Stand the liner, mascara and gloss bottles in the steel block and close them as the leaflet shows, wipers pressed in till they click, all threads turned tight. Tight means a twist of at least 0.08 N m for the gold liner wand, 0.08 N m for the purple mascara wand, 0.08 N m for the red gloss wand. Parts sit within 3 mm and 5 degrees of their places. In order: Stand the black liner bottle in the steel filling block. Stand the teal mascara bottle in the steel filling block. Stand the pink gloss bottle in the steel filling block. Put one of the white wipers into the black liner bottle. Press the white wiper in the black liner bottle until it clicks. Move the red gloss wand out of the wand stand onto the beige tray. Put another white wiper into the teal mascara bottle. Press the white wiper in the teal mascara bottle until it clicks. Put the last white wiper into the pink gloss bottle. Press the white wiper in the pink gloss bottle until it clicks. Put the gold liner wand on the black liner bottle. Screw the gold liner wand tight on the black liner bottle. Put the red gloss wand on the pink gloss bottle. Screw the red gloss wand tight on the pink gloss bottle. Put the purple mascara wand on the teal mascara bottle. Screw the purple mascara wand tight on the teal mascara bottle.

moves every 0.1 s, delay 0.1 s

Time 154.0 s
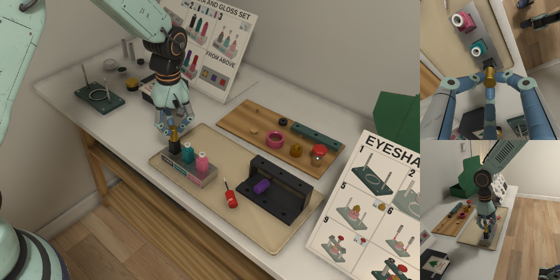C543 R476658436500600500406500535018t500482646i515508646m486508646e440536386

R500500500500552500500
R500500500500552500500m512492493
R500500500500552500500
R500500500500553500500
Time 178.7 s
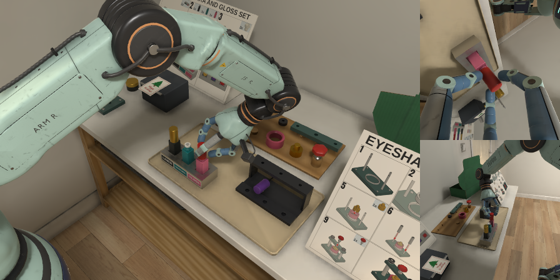C543 R497660419446584508417445509032t500476646i521512646m479512646e469558379

R492489501497491461500
R493492501499481462500
R495496501501471472500
R497498501501464483500
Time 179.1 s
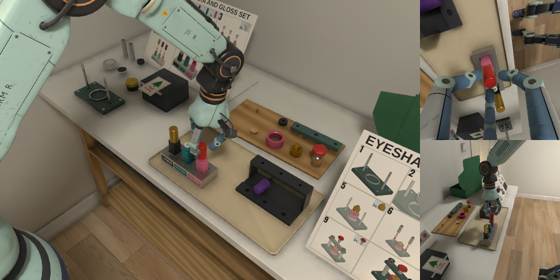C543 R495657419493600501401493485033t500475646i521513646m479512646e450538378

R500500501500469492500
R500501501500479498500
R500501500500489500500
hold
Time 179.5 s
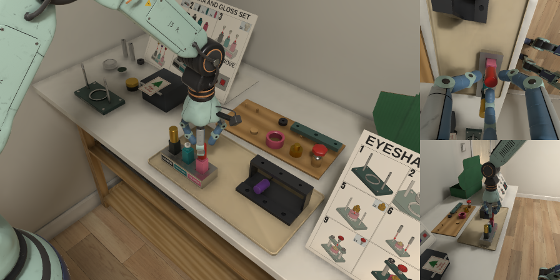C543 R496657419500600500412500452033t500475646i521513646m479512646e447536378

hold
hold
R500500500500506500500t500504500i496498500m504498500
R500500500500514500500
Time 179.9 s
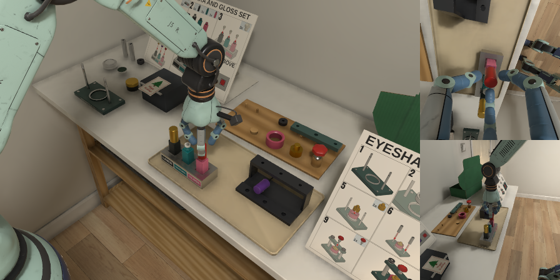C543 R496657419500600500411500455032t500476646i521512646m480512646e447536378

R500500500500530500500t500504500i496498500
R500500500500546500500t500504500i496497500m504498500
R500500500500552500500t500504500i496497500
R499500500500553500500t500504500i496497500m504498500
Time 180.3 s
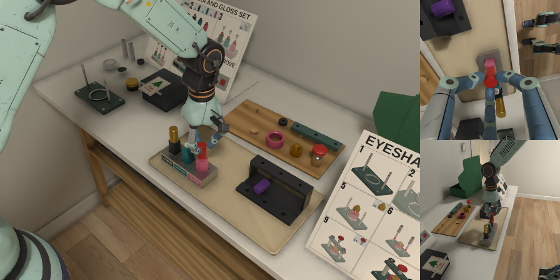C543 R496657419500600500401500513021t500482646i516509647m484510646e447536378

R499500500500555500500t500500499i499500500m501499500
R500501500500555500500t500503498i493498497m506495497
R500501500500555500500t500508496i488495493m511492493
R500500500500554500500t500510496i486494492m513491492
